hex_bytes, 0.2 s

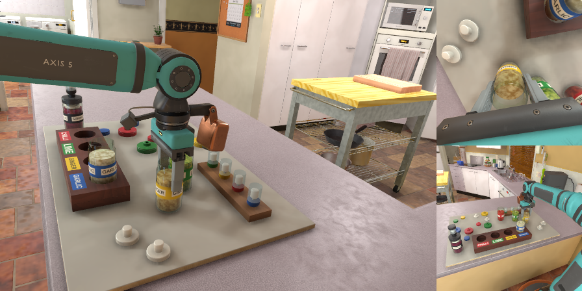R -72 346 602, 0 100 0, -53 0 85, 58. Camera 432, 4 40 92, 100 -9 0

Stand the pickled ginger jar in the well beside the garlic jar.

7FE80962C7F47EE826917
